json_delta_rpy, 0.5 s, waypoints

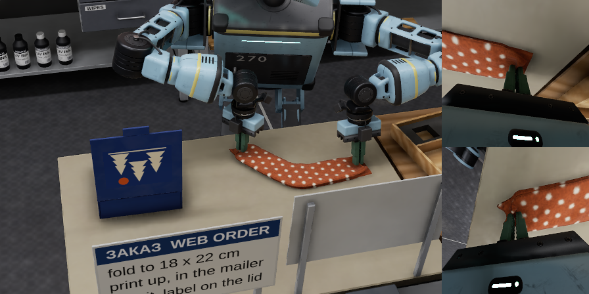R 409 -74 19, 0 1 -100, 58 81 1, 6. L 455 252 24, 24 9 -97, -34 94 0, 4. Base. Camera 1944 -115 1293, -77 -1 -64, -3 100 2

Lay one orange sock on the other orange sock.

{"right": {"position": {"x": -10.8, "y": -15.1, "z": 16.4}, "rotation": {"roll": 0.2, "pitch": -0.2, "yaw": 0.0}, "grip": 0.32}, "left": {"position": {"x": -6.6, "y": 16.8, "z": 16.2}, "grip": 0.32}, "base": {"forward": -0.1, "left": 0.0, "turn_left": 0.0}}
